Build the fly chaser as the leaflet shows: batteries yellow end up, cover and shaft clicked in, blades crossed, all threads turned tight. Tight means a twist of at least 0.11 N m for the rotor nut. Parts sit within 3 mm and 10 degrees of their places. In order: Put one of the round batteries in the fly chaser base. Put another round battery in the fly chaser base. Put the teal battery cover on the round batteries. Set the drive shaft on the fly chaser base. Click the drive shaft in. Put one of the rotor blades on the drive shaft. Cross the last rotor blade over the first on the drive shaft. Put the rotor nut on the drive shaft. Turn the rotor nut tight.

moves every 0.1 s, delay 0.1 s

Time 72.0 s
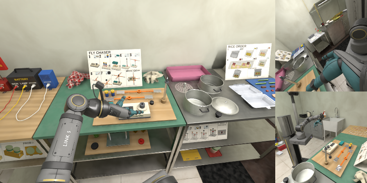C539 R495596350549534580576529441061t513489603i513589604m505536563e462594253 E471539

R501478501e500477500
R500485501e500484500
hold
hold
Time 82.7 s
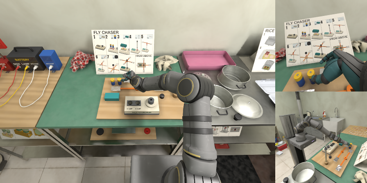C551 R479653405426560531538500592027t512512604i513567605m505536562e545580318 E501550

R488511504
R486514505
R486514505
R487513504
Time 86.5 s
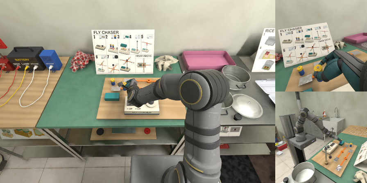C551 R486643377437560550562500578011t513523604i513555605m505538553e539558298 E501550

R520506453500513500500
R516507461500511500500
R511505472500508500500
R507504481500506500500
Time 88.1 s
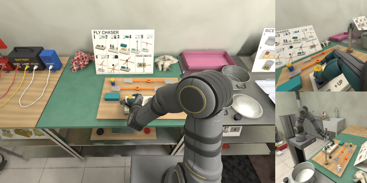C551 R492647360443553563574500567011t513523604i513555605m505538553e536557296 E501550

R500507498
R501505499
R503503498501500501500
R503503498500500500500
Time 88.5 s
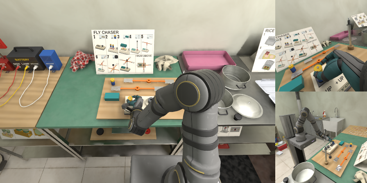C551 R492649360440547565574500568011t513523604i513555605m505538553e536560300 E501550

R501504499498500498500
R500504502496500497500
R498505503495500495500
R498505504494500495500
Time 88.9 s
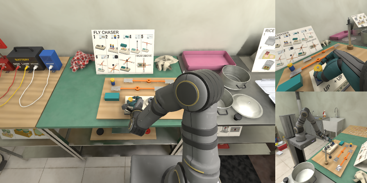C551 R492650360442551564574500567011t513523604i513555605m505538553e536560301 E501550

R498505503494500495500
R499505502495500495500
R499506502496500496500
R499506502496499497500
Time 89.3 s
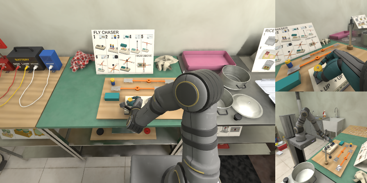C551 R492652360445557560574500568011t513523604i513555605m505538553e536560300 E501550

R499507501497500498500
R500507501
R500507500
R501507500
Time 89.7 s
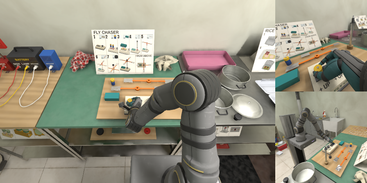C551 R491655361446560559574500567011t513523604i513555605m505538553e535561302 E501550

R501505500
R501503500
hold
hold
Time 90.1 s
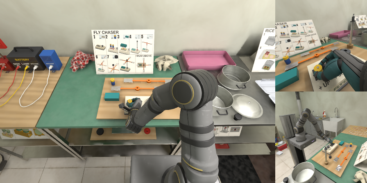C551 R491656361446560559574500568011t513523604i513555605m505538553e535562303 E501550

hold
Rt501510498i501490497
R501498501t500502500i500498500
Rt500499500i500501500
R501497501t500499500i500502500
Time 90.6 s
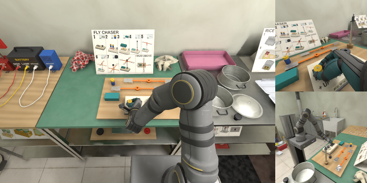C551 R491656361446560559574500568013t512522604i512556605m505538553e535562303 E501550

R501495500t500499500i500502500
R500493500t500498500i500502500
R499491502t500494500i500506500m500499502
R497490505t500491500i500508500m500500505
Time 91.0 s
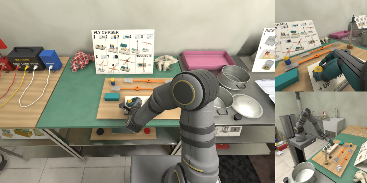C551 R491655361446560559574500567016t512520604i512559605m505538553e535561302 E501550

R493492513499500499500m500499506
R488494522m500500505
R481497533498500498500i500502500m500500504
R475499543497500497500
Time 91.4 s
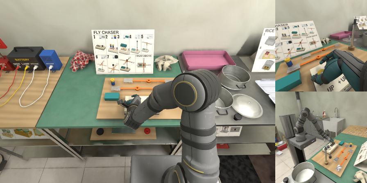C551 R488652365447561559574500567027t512512604i512566605m505537560e534561302 E501550

R469500551496500496500t501500500m500500502
R466500556496501496500
R465500557496501496500
R467500554496500497500
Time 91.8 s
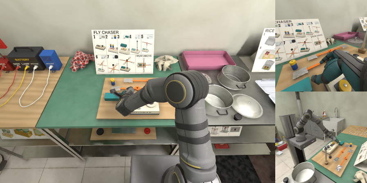C551 R479653381450566556574500567028t513512604i512567605m505537562e530569309 E501550

R472500547496500497500
R477500539497500498500
R483499528
R489499519499500499500
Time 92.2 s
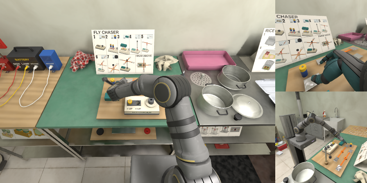C551 R469653396452570553575500567028t513512604i512567605m505537562e524578314 E501550

R495499510
hold
R500500501
hold
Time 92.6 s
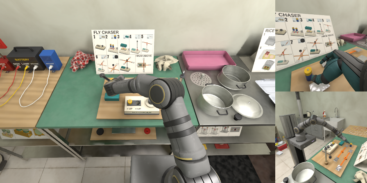C551 R467653400453571553575500567028t513512604i512567605m505537562e523580315 E501550

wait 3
R500500501
R498501503
R496504506
R493507508
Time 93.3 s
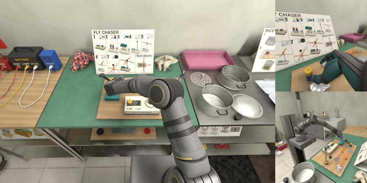C551 R467653400453570553575500567028t513512604i512567605m505537562e522581316 E501550

R491510511
R488512513
R488512513
R490510512
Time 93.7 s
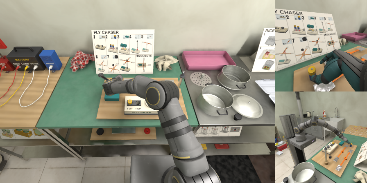C551 R463657404453571553575500567028t513512604i512567605m505537562e519588317 E501550

R493508509
R496505506
hold
hold
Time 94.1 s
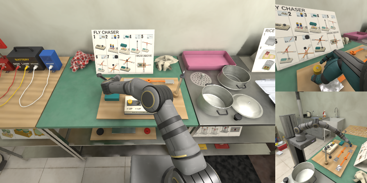C551 R461659407453571553575500567028t513512604i512567605m505537562e517592318 E501550

hold
Rt500503500i500497500
Rt500505500i500495500
Rt500505500i501495500
Rt500504500i501494500
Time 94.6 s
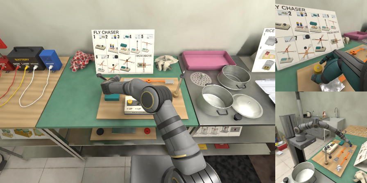C551 R461660407453571553575500567023t513515604i512564605m505537562e517592318 E501550

Rt500504500i500494500
Rt500504500i500495500
Rt500504500i500495500
Rt500504500i500494500
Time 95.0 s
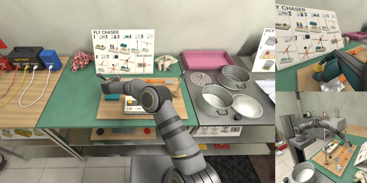C551 R461660407453571553575500567015t513519605i513558606m505537562e517592318 E501550

Rt500504500i500496500
Rt500503499i500496499
Rt500509498i501490497m500500498
Rt501515496i502484495m500500497
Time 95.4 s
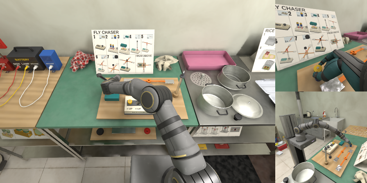C551 R461660407453570553575500567012t513521604i513555606m505537562e517592318 E501550

Rt501516495i502484494
R500496500t502518495i503483494m500500497
R501493500t501517495
R503489499m500500497
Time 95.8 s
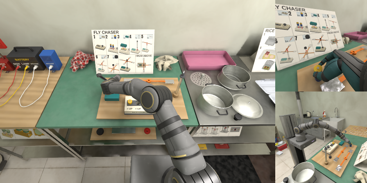C551 R460659407453571553575500567011t513521604i513554605m506537558e517592318 E501550

R508487496
R514484492500501500500
R522480486500502500500m500500498
R531477479500503500500
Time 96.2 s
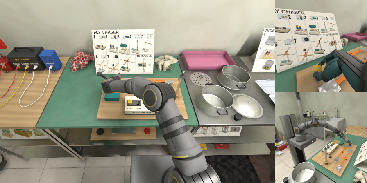C551 R464654405453570554575500566011t512522604i513554605m506537556e520586317 E501550

R538476472500504500500
R544477465500504500500t502517495m500500498e530455480
R548479460500504500500
R549481456
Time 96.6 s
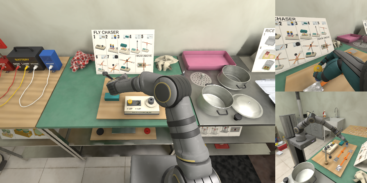C551 R477647395455570556578500563011t513522604i513554605m506537554e529572311 E501550

R550482455499503500500
R548485453499503500500
R546488452499503500500
R540495450499503499500
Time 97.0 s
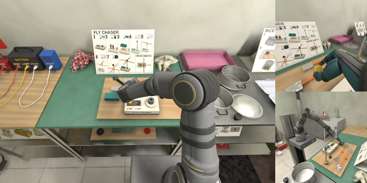C551 R492642380457570557580500561011t513522604i513554605m506537553e536558298 E501550

R534502450
R524508455499502499500
R517511462500502500500
R510510473
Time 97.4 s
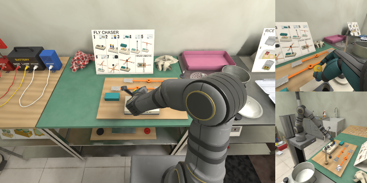C551 R501643365458570558581500559011t513522604i513554605m506537553e538552288 E501550

R505508482
R502504491
R501502496
hold
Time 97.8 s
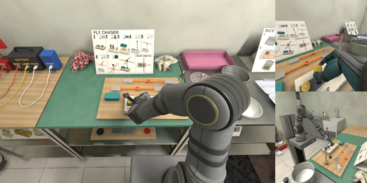C551 R502645361459570558581500558011t513522604i513554605m506537553e537551287 E501550

R501500500
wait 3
R502501500501500502500
R503504499504500505500
R504507499507500508500
R504508499509500510500
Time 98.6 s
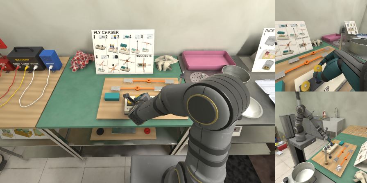C551 R503646360457568560581501558011t513522604i513554605m506537553e537552288 E501550

R503508499508500509500
R502507499506500507500
R502506499
R502504498
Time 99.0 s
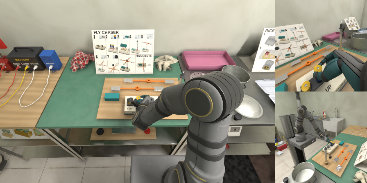C551 R503648360451558565581503558011t513522604i513554605m506537553e538554293 E501550

R503503498500500500500
R502503499498500498500
R500504501496500497500
R499505503494500496500
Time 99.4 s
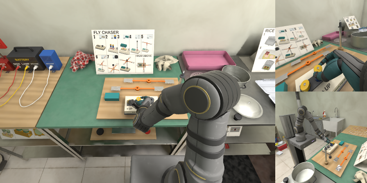C551 R504649359451558565581503558011t513522604i513554605m506537553e538555293 E501550

R498505504493500495500
R498505504493500495500
R498505503494500496500
R498506502495500497500
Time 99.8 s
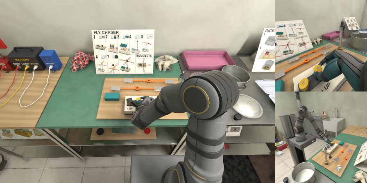C551 R503651360454566560581503558011t513522604i513554605m506537553e537555294 E501550

R499507502496500498500
R500507502497500498500
R500507501
R501507500
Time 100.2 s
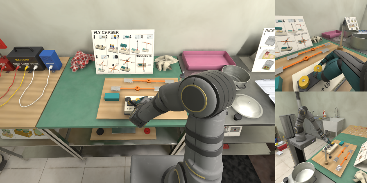C551 R503654361456569557582504558011t513522604i513554605m506537553e537556295 E501550

R501507500
R501505500
hold
R500501500
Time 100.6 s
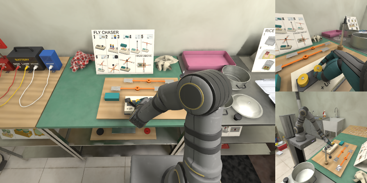C551 R503656361457570557581503558011t513522604i513554605m506537553e537557297 E501550

hold
hold
hold
R501499501t502513497i502488497m500501500
Rt501505499i501496499
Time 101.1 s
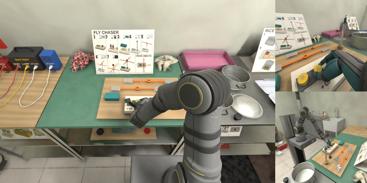C551 R502656361457570557581503558012t513522604i513554605m506537553e537558298 E501550

R501498501t500499500i500501500m500499500
R501497500t500498500m500499500
R501495500t500498500i500501500
R501493500t500498500i500502500
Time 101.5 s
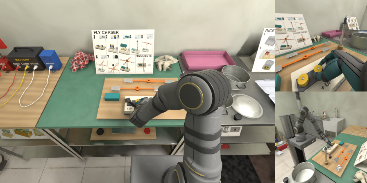C551 R502656361457570557581503558015t513519604i513556606m506537553e537557297 E501550

R500491501500499500500t500495500i500506500m500500501
R498490502500497500500t500490500i500511500m500500505
R495489503499494499500t500486500i500515500m500500507
R491489505499491498500t500488500i500514500
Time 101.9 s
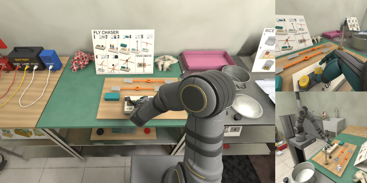C551 R502653361455570556580503560029t513510605i513567606m506536558e537555294 E501550

R487489507499487497500m500500504
R483489510499483496500
R479490512499480496500
R477492514499478496500m500500501
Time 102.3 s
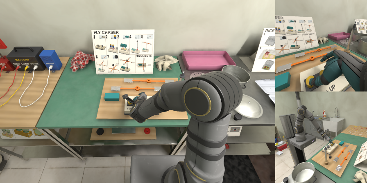C551 R496649364450573547569501572041t513503605i513576606m506536561e538554291 E501550

R475496515498477496500
R474500516498476495500
R474503517498476495500
R473506518499476495500
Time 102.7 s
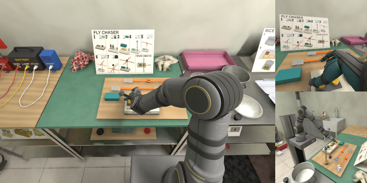C551 R487649368443576531548499588041t513503605i513576606m506536562e539555294 E501550

R473509519499477496500
R473513519499477496500
R474514518498477496500
R476515517498478496500
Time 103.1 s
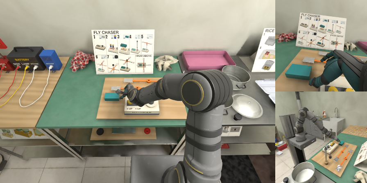C551 R478653374442580515523499597041t513503605i513576606m506536562e540561302 E501550

R479513514499481496500
R483511512499485497500
R487508509500489498500
R492505506500493499500
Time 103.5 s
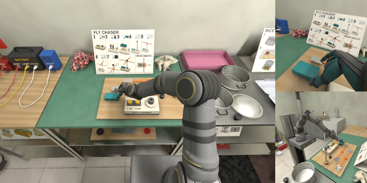C551 R472657377443582503504500600041t513503605i513576606m506536562e539567308 E501550

hold
R499500501500498500500
hold
hold
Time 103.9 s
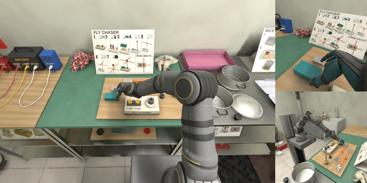C551 R471658378444583501500500600041t513503605i513576606m506536562e539568309 E501550

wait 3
R499501500
R497503500
R494506500
R491509500
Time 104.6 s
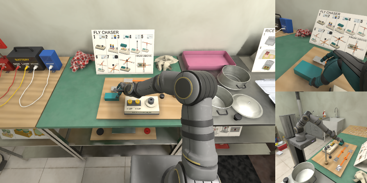C551 R470659378444583501501500600041t513503605i513576606m506536562e539569310 E501550

R487512500
R485514500
R485514500
R487513500
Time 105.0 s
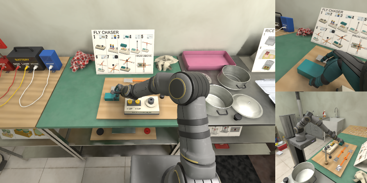C551 R465663378444583500500500600041t513503605i513576606m506536562e535572312 E501550

R491510500
R493506500
R497503500
hold
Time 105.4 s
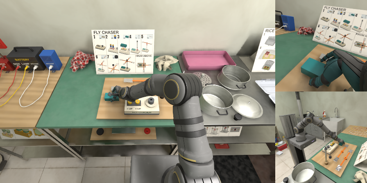C551 R463666378444583500500500600041t513503605i513576606m506536562e533574314 E501550

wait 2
Rt500504500i500497500
hold
Rt500504500i500497500
Rt500504500i500497500
Ri500497500
Rt500503500i500497500
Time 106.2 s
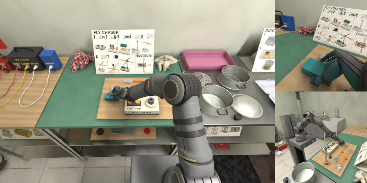C551 R463666378444583501501500600033t513509605i513571606m506536562e533574314 E501550

Rt500503500i500497500
Rt500504500i500497500
Rt500504500i500496500
Rt500504500i500495500
Rt500504500i500495500
Ri500496499
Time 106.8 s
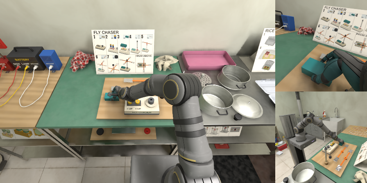C551 R463666378444583501501500600026t513513605i513566606m506536562e533574314 E501550

Rt501511498i501489498m500500498
Rt501518496i501482496m500500497
R501498500t501519496i502482496
R501494500t501520496i502480496m500500497
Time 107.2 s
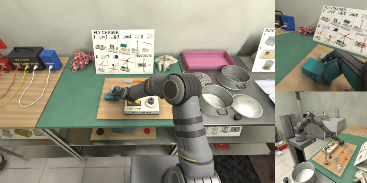C551 R463666378444583501500500600024t513514604i512565605m506536560e533574314 E501550

R502490501
R504486502m500500497
R508481504
R514475506
